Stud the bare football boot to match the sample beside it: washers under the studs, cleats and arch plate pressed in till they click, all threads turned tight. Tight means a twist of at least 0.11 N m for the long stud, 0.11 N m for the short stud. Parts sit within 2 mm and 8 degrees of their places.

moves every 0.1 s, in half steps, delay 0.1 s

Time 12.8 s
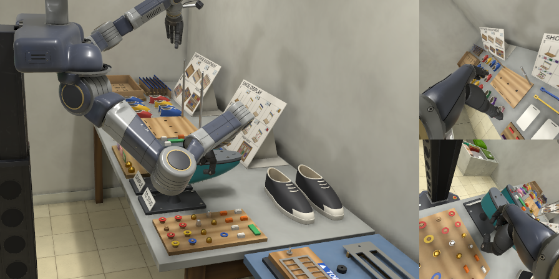C520 R502655598498600501422498563017t517524606i517569608m506544574r490540566l478539560e486620521 L474582771500600499499499400096t515512623i521394624m504394625r487393622l472396602e409572724

R449582468500478500500e463534483
R457580471500480500500e469526488
R467574477500484500500e473524496
R480558486e482518502
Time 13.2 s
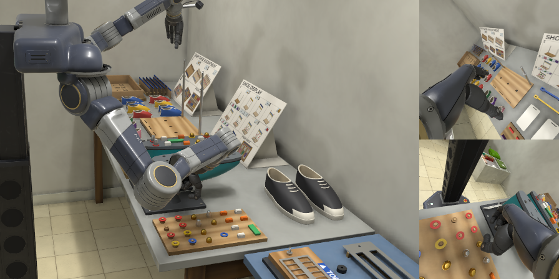C520 R492673591497600502413497549017t517524606i517569608m506544574r490540566l478539560e477628518 L474583771500600499499499400096t515512623i521394624m504394625r487393622l472396602e409572724

R492540494500498500500
R498520499
hold
hold
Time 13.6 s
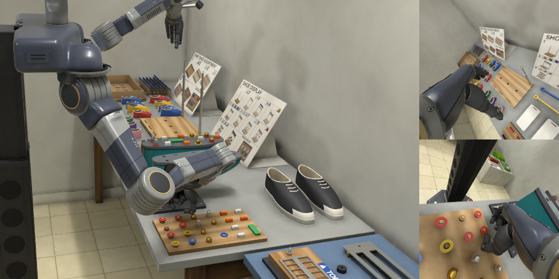C520 R490682590497600501411497546017t517524606i517569608m506544574r490540566l478539560e474631518 L474583771500600499499499400096t515512623i521394624m504394625r487393622l472396602e409572724

hold
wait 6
R496514499
R493526500
R493528500
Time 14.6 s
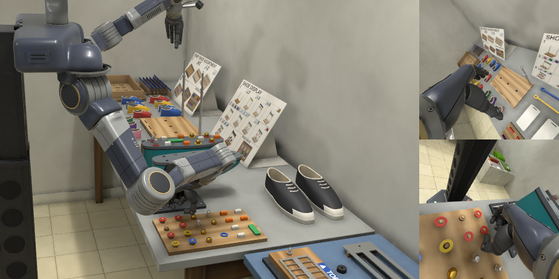C520 R490684590497600501411497546017t517524606i517569608m506544574r490540566l478539560e474632518 L474583771500600499499499400096t515512623i521394624m504394625r487393622l472396602e409572724

R497522498500500500500
R498512499
hold
hold
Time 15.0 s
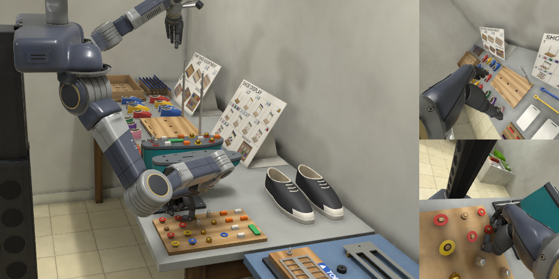C520 R489688590497600501411497546017t517524606i517569608m506544574r490540566l478539560e472633519 L474583771500600499499499400096t515512623i521394624m504394625r487393622l472396602e409572724

hold
Rt500505500i500495500
hold
Ri500495500
Ri501495500
Ri501495500
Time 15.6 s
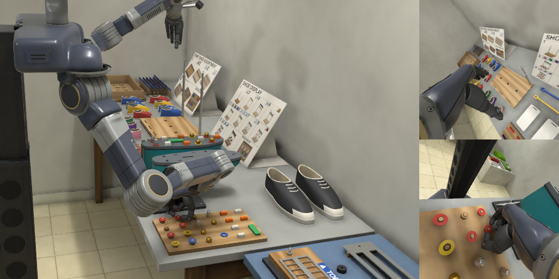C520 R489688590497600501411497546010t517529606i517565608m506543574r490540566l478539560e472633519 L474583771500600499499499400096t515512623i521394624m504394625r487393622l472396602e409572724

Rt501502500i501495500
Rt500500499i500499499
Rt500502498i500498498m500500497r500500497l501500498
hold
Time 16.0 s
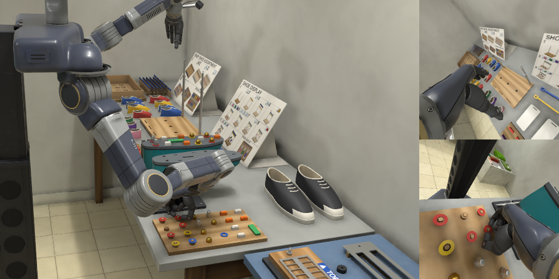C520 R489688590497600501411497546009t517529607i518561609m506543574r490540566l478539560e472633519 L474583771500600499499499400096t515512623i521394624m504394625r487393622l472396602e409572724

Rt500504499i500496499m500500497r500500497l501500497
Rm500500497r500500497
Ri501495499m500500497l500500498
Rm500500497r500501498l500501498
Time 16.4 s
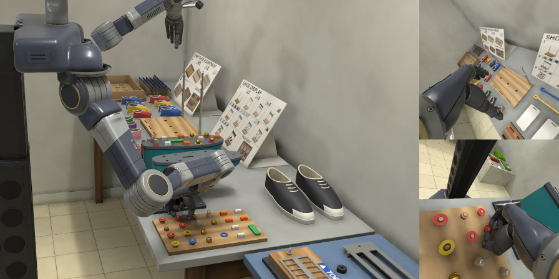C520 R489688590497600501411497546009t517529607i518562608m506544570r490540563l479539557e472633519 L474583771500600499499499400096t515512623i521394624m504394625r487393622l472396602e409572724

R498494499
R498484499
R501472498
R506462502500502500500
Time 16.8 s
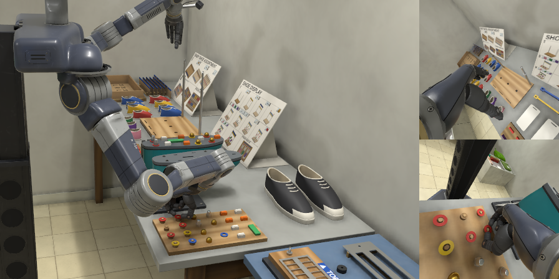C520 R489687590497600501411497546008t517530607i518562609m506544568r490541561l479540555e473633519 L474583771500600499499499400096t515512623i521394624m504394625r487393622l472396602e409572724

R514446505500506500500
R523428509500508500500e532470500
R530414514500510500500e541462505
R533406516500510500500e542460510
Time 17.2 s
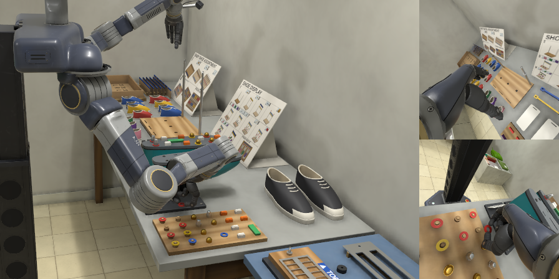C520 R492675592497600501413497549008t517530607i518562609m506544567r490541561l479540555e477629518 L474583771500600499499499400096t515512623i521394624m504394625r487393622l472396602e409572724

R533402516502510501500e541458512
R534402517502512501500e541454515
R539408525500512500500
R545420540500512500500
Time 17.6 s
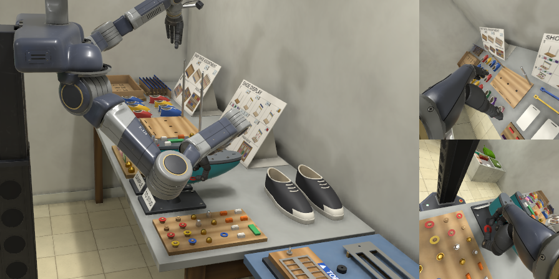C520 R500654596497600502417496556008t517530607i518562609m506544567r490541561l479540555e485620521 L474583771500600499499499400096t515512623i521394624m504394625r487393622l472396602e409572724

R551444559500512500500
R555470574500512500500
R558488583501512498500e539462577
R556496587501512498500e532462582
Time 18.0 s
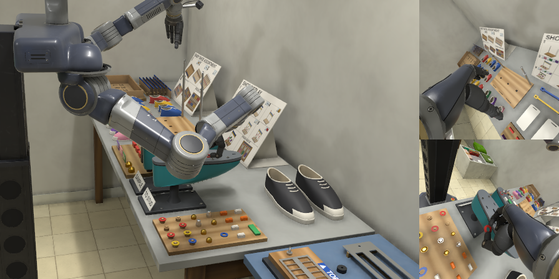C520 R511642608497600502422496563008t517530607i518562609m506544567r490541561l479540555e495611532 L474583771500600500499500400096t515512623i521394624m504394625r487393622l472396602e409572724

R554502583501512498500e524466586
R551506576501512498500
R540514558501508498500
R521526530
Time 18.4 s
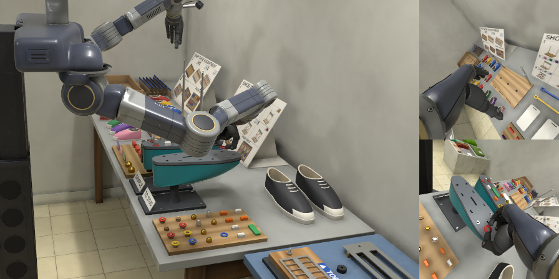C520 R523641627496600502428496570008t517530607i518562609m506544567r490541561l479540555e501603550 L474583771500600499499499400096t515512623i521394624m504394625r487393622l472396602e409571724

R507526507500502497500
L499496494
R499502494501500498500
hold
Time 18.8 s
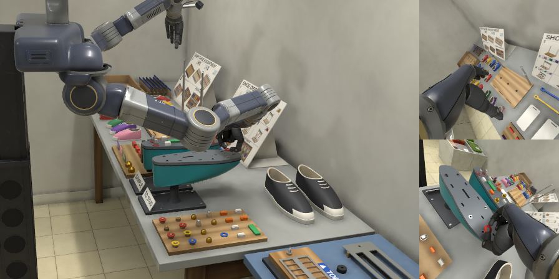C520 R526646631497600502430496571008t517530607i518562609m506544567r490541561l479540555e501603556 L474583771500600499499499400096t515512623i521394624m504394625r487393622l472396602e409571724

hold
hold
hold
hold
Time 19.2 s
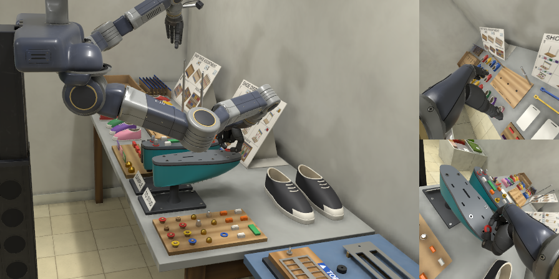C520 R526646631497600502429496571008t517530607i518562609m506544567r490541561l479540555e501604555 L474583771500600499499499400096t515512623i521394624m504394625r487393622l472396602e409571724

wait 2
R497510498
R497522498
R498524499
R500520497
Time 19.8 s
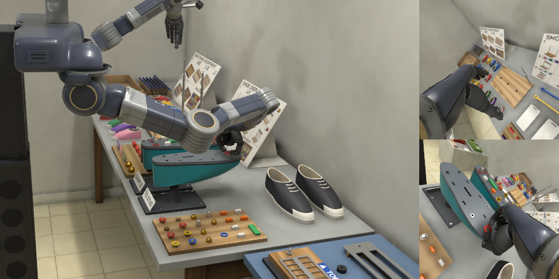C520 R526649631497600502429496571008t517530607i518562609m506544567r490541561l479540555e500605555 L474583771500600499499499400096t515512623i521394624m504394625r487393622l472396602e409571724

R500516497
R498512496
hold
hold
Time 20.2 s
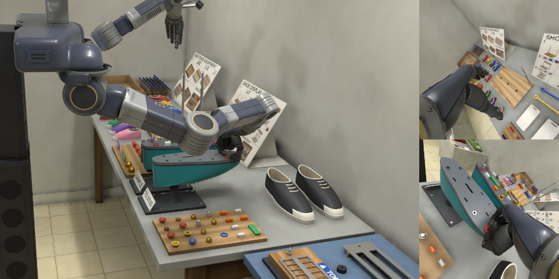C520 R526652631497600502429496571008t517530607i518562609m506544567r490541561l479540555e500606556 L474583771500600499499499400096t515512623i521394624m504394625r487393622l472396602e409571724

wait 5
Rt500502499i500496498r500501499
Rt500501499i500498499r500500499
Rt500499500i500501500r500499500
Rt500498500i500502500r500500501
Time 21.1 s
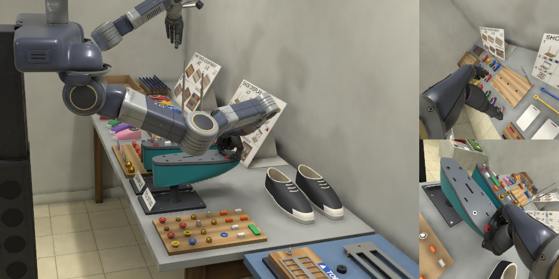C520 R526652631497600502429496571008t517530607i518562609m506544567r490541560l479540555e500606556 L474583771500600499499499400096t515512623i521394624m504394625r487393622l472396602e409571724

Rt500496501i500504500
Rt500495501i500505500
Rt499493501i499506500m500500503r500500502l500500502
Rt499494500i499504499m500500505r500499503
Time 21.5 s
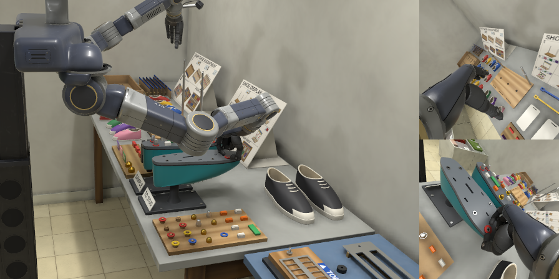C520 R526652631497600502429496571014t517526607i518567609m506544567r490541561l479540555e500606556 L474583771500600499499499400096t515512623i521394624m504394625r487393622l472396602e409571724

R500500497t499495499m500500505
Rm500500504r500500502l500500502
Rt500502499r500500502
Rt501504500
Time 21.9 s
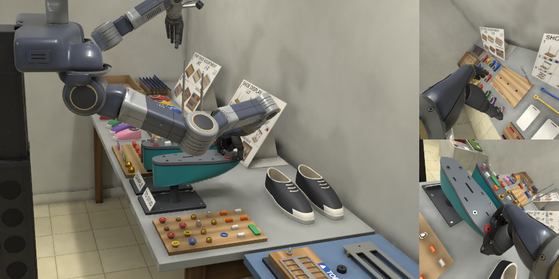C520 R526652631497600502429496571021t516520607i517570608m506543573r491540564l478540557e500606556 L474583771500600499499499400096t515512623i521394624m504394625r487393622l472396602e409571724

R497496498l500499501
R497482498
R496468492
R486470475501498498500l501500501
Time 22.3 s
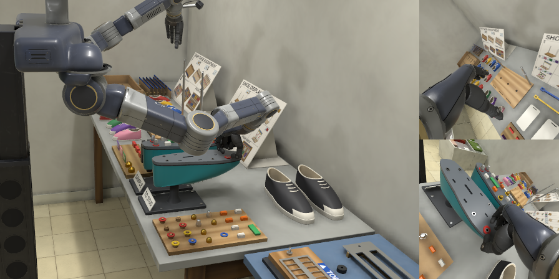C520 R526650631497600502429496571018t517524607i517570608m506543574r491540566l478539559e500606556 L474583771500600499499499400096t515512623i521394624m504394625r487393622l472396602e409571724

R471478455500494500500e499504453
R458486431500490500500e494512432
R448494414500488500500e485522421
R445508409500486500500
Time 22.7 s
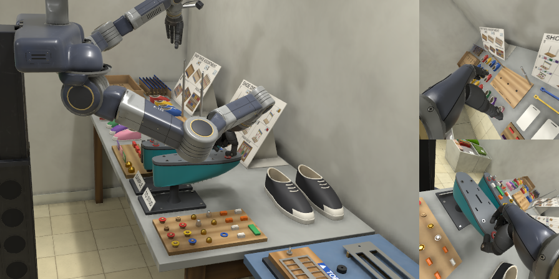C520 R519646620498600502426497567017t517524607i517570608m506543574r491540566l479539560e499607545 L474583771500600499499499400096t515512623i521394624m504394625r487393622l472396602e409571724

R445520412499486502500
R448538418499486502500
R451554424499486502500
R455564429500486503500e454538447
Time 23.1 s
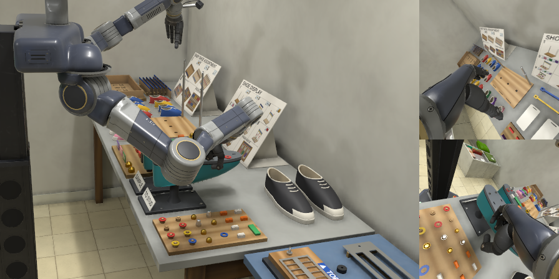C520 R508652602498600502419497559017t517524607i517570608m506543574r491540566l479539560e492615529 L474582771500600499499499400096t515512623i521394624m504394625r487393622l472396602e409571724

R457568430499486502500
R458570431500488500500
R459570434500488500500
R463570442499488502500
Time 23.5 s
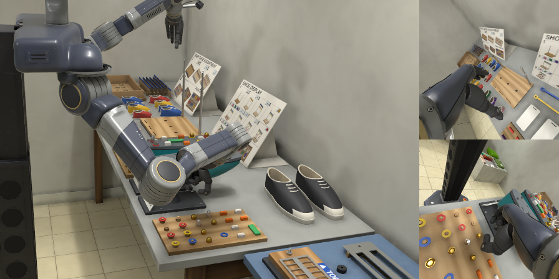C520 R499667587497600502414497551017t517524607i517570608m506543574r491540566l479539560e480624517 L474582771500600499499499400096t515512623i521394624m504394625r487393622l472396602e409571724

R469570453499490502500e462520478
R481558472500494500500
R492540487
R498522496
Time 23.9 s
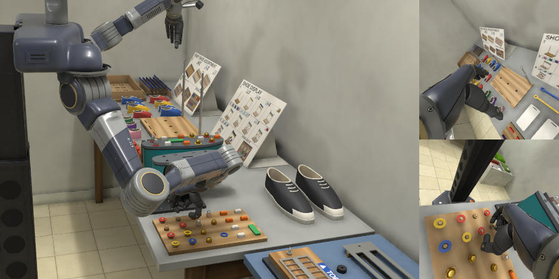C520 R494681579497600502411496546017t517524607i517570608m506543574r491540566l479539560e471630512 L474582771500600499499499400096t515512623i521394624m504394625r487393622l472396602e409571724

hold
hold
hold
hold
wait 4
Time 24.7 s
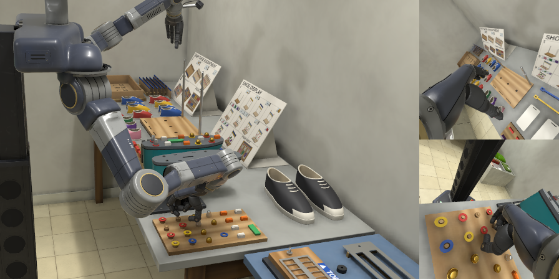C520 R494682579497600502411496546017t517524607i517570608m506543574r491540566l479539560e471631513 L474582771500600499499499400096t515512623i521394624m504394625r487393622l472396602e409571724

R496514499
R493526500
R494528501
R497522500
R498512499
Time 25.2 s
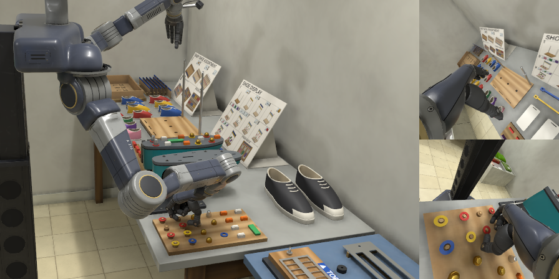C520 R493687579497600502411496546017t517524607i517570608m506543574r491540566l479539560e469632513 L474582771500600499499499400096t515512623i521394624m504394625r487393622l472396602e409571724

hold
hold
Rt500504500i500496500
Rt500505500i500495500
hold
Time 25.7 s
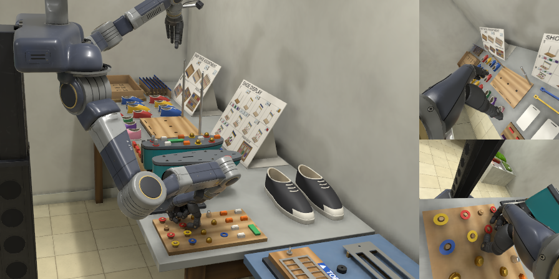C520 R493688579497600502411496546015t517526607i517568608m506543574r491540566l479539560e469632514 L474582771500600499499499400096t515512623i521394624m504394625r487393622l472396602e409571724

Ri500495500
Ri500495500
Rt500501500i500495500
Rt500499500i500499500
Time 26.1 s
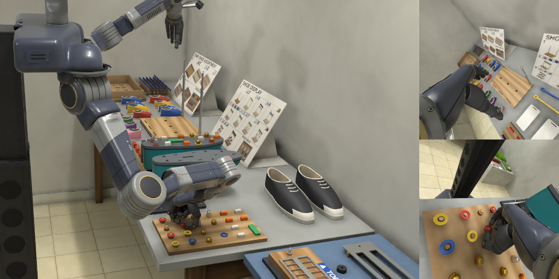C520 R493688579497600502411496546009t517529607i518563608m506543574r491540566l479539560e469632514 L474582771500600499499499400096t515512623i521394624m504394625r487393622l472396602e409571724

R498500499t500501498i500498498m500500499r499500499l500500499
Rm500500497r500500497l500500497
Rt501503499i501496499
Rm500500497r500500497
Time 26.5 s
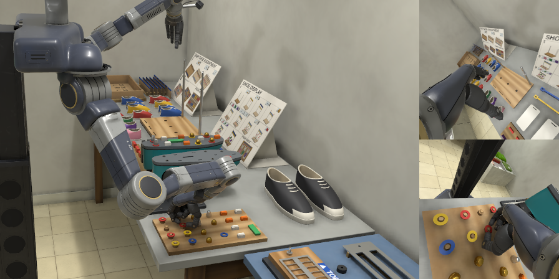C520 R493688579497600502411496546009t517529606i518562607m506543572r490540564l479539558e469633514 L474582771500600499499499400096t515512623i521394624m504394625r487393622l472396602e409571724

Rm500500497r500501497l500500498
Rt500502499m500500497
R498498499
R498488499l500501499
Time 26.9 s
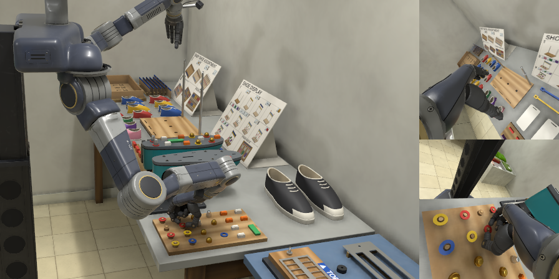C520 R493688579497600502411496546009t518529607i518562608m506543568r490541561l479540555e469632514 L474582771500600499499499400096t515512623i521394624m504394625r487393622l472396602e409571724

R498476499
R503466507500504500500
R507458517500508500500
R514440532500512500500e532480510
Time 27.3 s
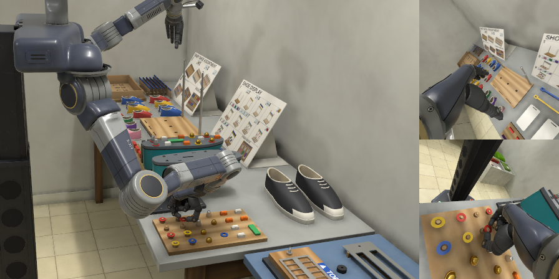C520 R493683581497600502412496547008t518529607i518562609m506543568r490541560l478540555e470632514 L474582771500600499499499400096t515512623i521394624m504394625r487393622l472396602e409571724

R519424546500516500500e543474516
R522416552500518500500e545472523
R522412555500520500500e545472527
R524410556500520500500e545468530
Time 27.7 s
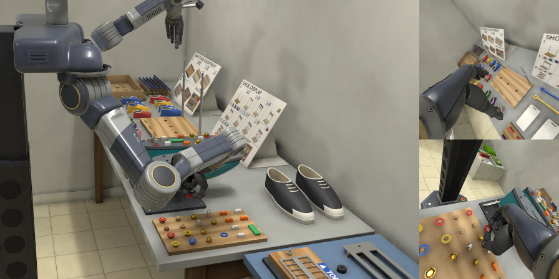C520 R498666591497600502418497558008t518530607i518562609m506543568r490541560l478540555e478627517 L474582771500600499499499400096t515512623i521394624m504394625r487393622l472396602e409572724

R524414559500520500500e547464534
R528426567501520498500e549460542
R533440578503516500500
R537462586502508501500
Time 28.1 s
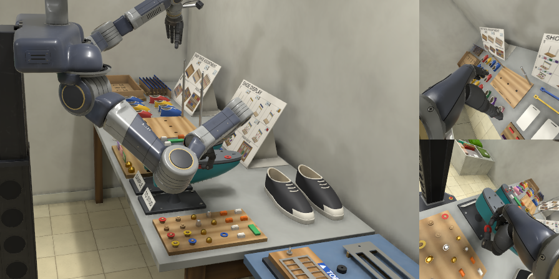C520 R504649605498600502428497569008t518530607i518562609m506543568r490541560l478540555e488619524 L474582771500600500499499400096t515512623i521394624m504394625r487393622l472396602e409572724

R541482593
R542496596
R542502596
R540502592e519460597
